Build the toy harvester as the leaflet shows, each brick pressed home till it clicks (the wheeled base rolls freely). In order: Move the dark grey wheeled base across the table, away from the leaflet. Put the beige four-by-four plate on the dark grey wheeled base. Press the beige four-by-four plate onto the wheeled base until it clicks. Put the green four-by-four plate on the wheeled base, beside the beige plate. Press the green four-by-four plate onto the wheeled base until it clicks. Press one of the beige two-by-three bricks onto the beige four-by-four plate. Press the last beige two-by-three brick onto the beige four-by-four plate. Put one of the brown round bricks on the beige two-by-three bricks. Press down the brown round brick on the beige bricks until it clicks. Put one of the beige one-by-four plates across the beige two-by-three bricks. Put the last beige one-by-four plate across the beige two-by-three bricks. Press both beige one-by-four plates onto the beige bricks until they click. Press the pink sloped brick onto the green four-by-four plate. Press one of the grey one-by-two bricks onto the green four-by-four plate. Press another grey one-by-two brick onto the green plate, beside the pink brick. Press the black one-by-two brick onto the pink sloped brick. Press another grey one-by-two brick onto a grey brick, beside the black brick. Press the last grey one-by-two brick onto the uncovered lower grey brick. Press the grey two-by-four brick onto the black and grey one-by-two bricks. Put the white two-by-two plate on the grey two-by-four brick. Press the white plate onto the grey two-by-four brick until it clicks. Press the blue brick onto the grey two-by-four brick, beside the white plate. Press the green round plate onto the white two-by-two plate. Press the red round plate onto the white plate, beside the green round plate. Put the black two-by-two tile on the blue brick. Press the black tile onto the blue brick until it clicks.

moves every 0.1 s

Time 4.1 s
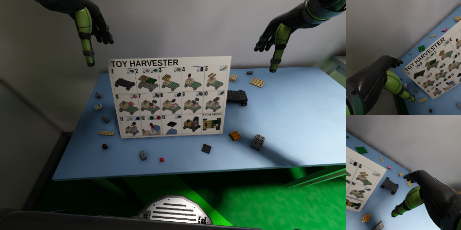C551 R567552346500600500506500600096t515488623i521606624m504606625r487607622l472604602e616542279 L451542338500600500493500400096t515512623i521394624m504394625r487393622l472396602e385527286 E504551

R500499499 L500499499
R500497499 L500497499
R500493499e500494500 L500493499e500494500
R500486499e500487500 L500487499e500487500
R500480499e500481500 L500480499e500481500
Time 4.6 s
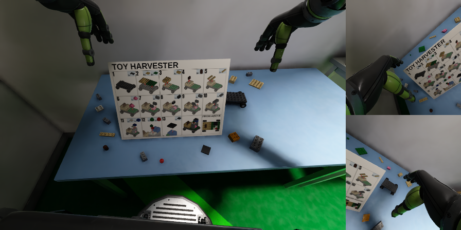C551 R567551346500600500506500600096t515488623i521606624m504606625r487607622l472604602e616543279 L451541338500600500493500400096t515512623i521394624m504394625r487393622l472396602e386527286 E504551

R500476499e499479501 L500476499e501479500
R500476499e499480501 L500476499e501480501
R500477498e499480501 L500477499e501480501
R499478499e500479500 L500478499e500480500
R499480499e500480500 L500480498e500481500
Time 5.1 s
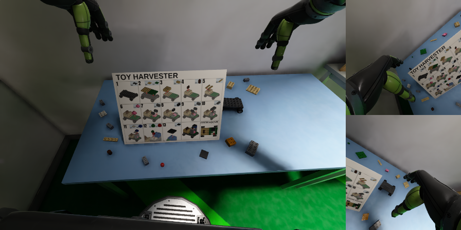C551 R566550346500600500506500600096t515488623i521606624m504606625r487607622l472604602e615542279 L451540338500600500493500400096t515512623i521394624m504394625r487393622l472396602e386527286 E504551

R500480499e500481500 L499480498e500481500
R500480498e500482500 L499480499e500481500
R500481499e500482500 L500481499e500481500
R500480499e500481500 L500480499e500481501
R500479499e500480500 L500479499e500480500
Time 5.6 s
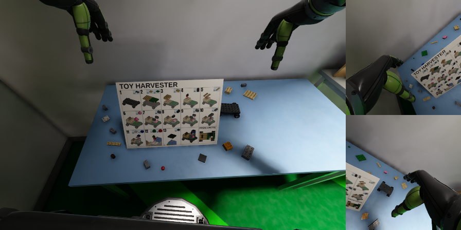C551 R567550346500600500506500600096t515488623i521606624m504606625r487607622l472604602e615541279 L451540338500600500493500400096t515512623i521394624m504394625r487393622l472396602e386526286 E504551

R500479498e500481500 L500479499e500480500
R500480498e500481500 L500480498e500481500
R500480499e500481500 L500480498e500481501
R500479499e500480501 L500479499e500480501
R500478499e500479500 L500479499e500479500
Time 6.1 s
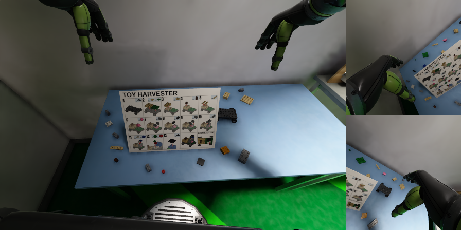C551 R567550346500600500506500600096t515488623i521606624m504606625r487607622l472604602e615543279 L451540338500600500493500400096t515512623i521394624m504394625r487393622l472396602e386527286 E504551

R500482499e500481500 L500482499e499481500
R500488498e501486499 L499488498e498486500
L500494499
R500498499 L500498499
hold
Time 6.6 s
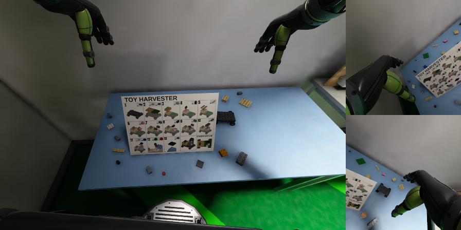C551 R567552346500600500506500600096t515488623i521606624m504606625r487607622l472604602e616543278 L451542337500600500493500400096t515512623i521394624m504394625r487393622l472396602e385527285 E504551

hold
hold
hold
E493505
E485512
E483514
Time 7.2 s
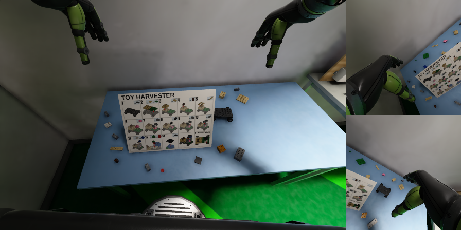C553 R562551348500600500503500600096t515488623i521606624m504606625r487607622l472604602e614542283 L447541336500600500497500400096t515512623i521394624m504394625r487393622l472396602e383526282 E502553

hold
hold
hold
hold
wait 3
B500499500
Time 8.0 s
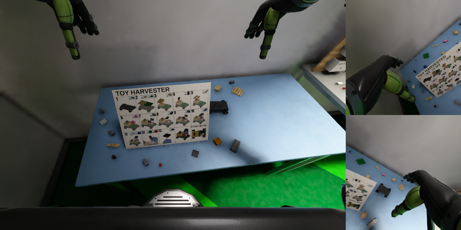C554 R559551351500600500500500600096t515488623i521606624m504606625r487607622l472604602e612541287 L444541335500600500500500400096t515512623i521394624m504394625r487393622l472396602e382526279 E500554

B501494501
B502487502
B504480502
B505474502
B506468503
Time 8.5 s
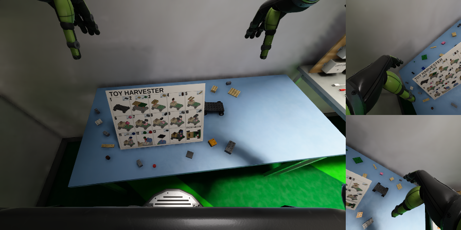C554 R559551351500600500500500600096t515488623i521606624m504606625r487607622l472604602e612541286 L445541335500600500500500400096t515512623i521394624m504394625r487393622l472396602e381526279 E500554

B507462505
B508457505
B509452506
B510447506
B511443506
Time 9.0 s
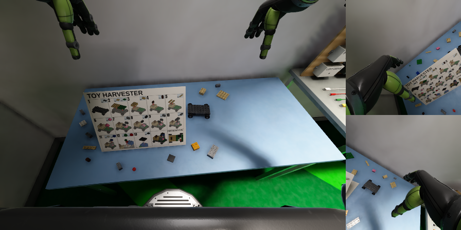C554 R559550351501600500500500600096t515488623i521606624m504606625r487607622l472604602e610541286 L444541335500600500500500400096t515512623i521394624m504394625r487393622l472396602e380526279 E500554

B511441506
B512438507
B512436508
B512435508
B512435507
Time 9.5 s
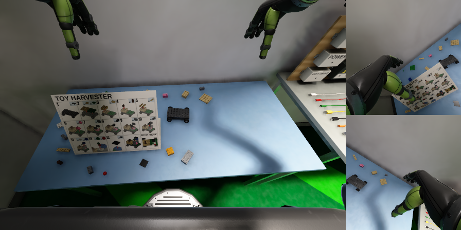C554 R559551351500600500500500600096t515488623i521606624m504606625r487607622l472604602e609541286 L444541335500600500500500400096t515512623i521394624m504394625r487393622l472396602e379526278 E500554

B513434507
B513435507
B512437507
B511439507
B511442507
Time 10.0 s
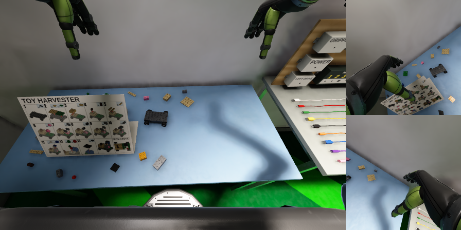C554 R559551351500600500499500600096t515488623i521606624m504606625r487607622l472604602e609541286 L444541335500600500500500400096t515512623i521394624m504394625r487393622l472396602e378526278 E500554

B511446506
B510450506
B508455505
B507460505
B506465504
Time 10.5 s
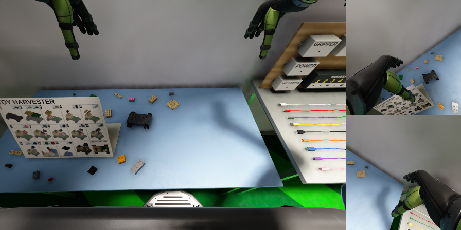C554 R559551351500600500500500600096t515488623i521606624m504606625r487607622l472604602e610541286 L444541335500600500500500400096t515512623i521394624m504394625r487393622l472396602e379526278 E500554

B505472503
B504478502
B503484502
B502491501
hold
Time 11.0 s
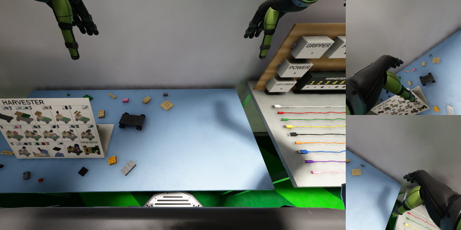C554 R558551351500600500499500600096t515488623i521606624m504606625r487607622l472604602e611541287 L444541335499600500500500400096t515512623i521394624m504394625r487393622l472396602e381526278 E500554

hold
hold
hold
hold
hold
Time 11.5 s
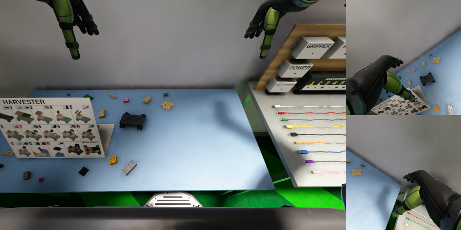C554 R559550351500600500500500600096t515488623i521606624m504606625r487607622l472604602e612541287 L444541335500600500500500400096t515512623i521394624m504394625r487393622l472396602e382526279 E500554

hold
hold
hold
hold
Li499500500m500513500r500505501
Li497500500m500539491r500528499l501515506
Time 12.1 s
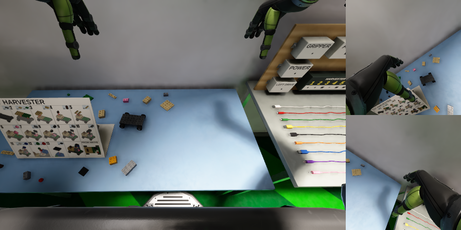C554 R559551351500600500500500600096t515488623i521606624m504606625r487607622l472604602e612541287 L444541335500600500500500400096t515512623i521394624m504396625r488394622l472396602e382526279 E500554

Li495500500m501557468r501560478l505546502
Li495500500m502547453r502559452l507563478
Lm502524459r503535447l506548454
Lr502509466l503520458
Ll500501479
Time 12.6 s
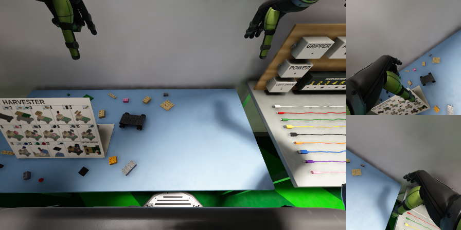C554 R559551351500600500500500600096t515488623i521606624m504606625r487607622l472604602e612541287 L444541335500600500500500400072t515512623i515395624m506456576r490460569l479462567e382526279 E500554

Ll500498494
Lr500500499l500499497
Ll501500497
hold
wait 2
L500509501t500495502i500508502
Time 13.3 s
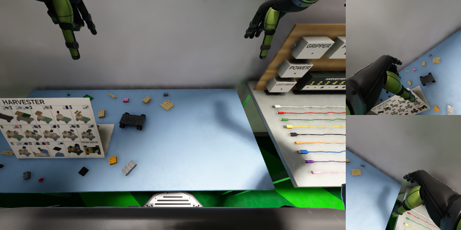C554 R559551351500600500500500600096t515488623i521606624m504606625r487607622l472604602e612541287 L444541335500600501500501400072t515512623i515395624m506457575r490460567l479461560e382526279 E500554

L500522503
L499536505500501500500t500496501
L498545508t500496501i500504501
L498550509500502500500t500487503i500512502m500500498r500499498l500500498
L498551508500502500500t500496501i500503501m500500499r500500499l501500500e493521497
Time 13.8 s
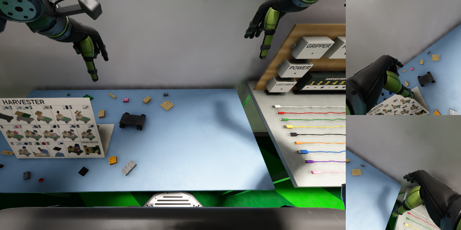C554 R559551351500600500500500600096t515488623i521606624m504606625r487607622l472604602e612541287 L444561339499600500498500400058t515504625i515406626m506457574r490460566l479461559e379535278 E500554

L499551508500502500500t500487502i500512501m500500498r500499498l500500498e494519497
L499551508501502499500t500479501i501520500m500500497r500500497l500500497e496520498
L499551509501502499500t501469499i502530498l500500497e498520500
L498551509500502500500t500511497i500486498m500500502r500500502l500500502
L498552509500502500500t500511497i499486498m500500502r500500502
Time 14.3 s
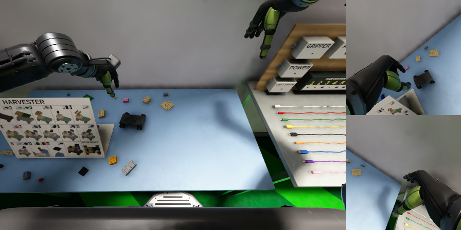C554 R559550351500600500500500600096t515488623i521606624m504606625r487607622l472604602e612541287 L443592345500600500494500400032t516486626i516420627m506457572r490460564l479461558e377546278 E500554

L499551509501503500500t499525498i498473499m500500503r500500502
L499551508r500500501
L499551508500502500500i500492499
L499551509500502500500e506518507
L499551509501502500500e507519507
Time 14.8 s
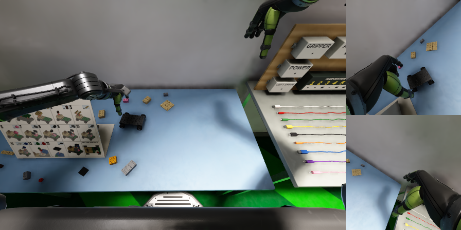C554 R559550351500600500500500600096t515488623i521606624m504606625r487607622l472604602e612541287 L442620351500600500489500401058t515503625i515403625m506457574r490460566l478461559e379557280 E500554

L498551509501502500500e508520507
L499550509e510522508
L499545508501501499500e510521507
L499540506e510520506
L499529504e508514505
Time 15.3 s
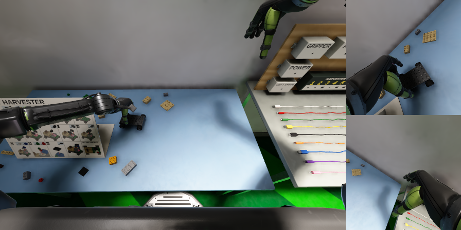C554 R559551351500600500500500600096t515488623i521606624m504606625r487607622l472604602e612541287 L442645355500600500487500401059t515503625i515403625m506457574r490460566l478461559e383568283 E500554

L500520501
L500509500
L500501500500500500500
hold
L500499499
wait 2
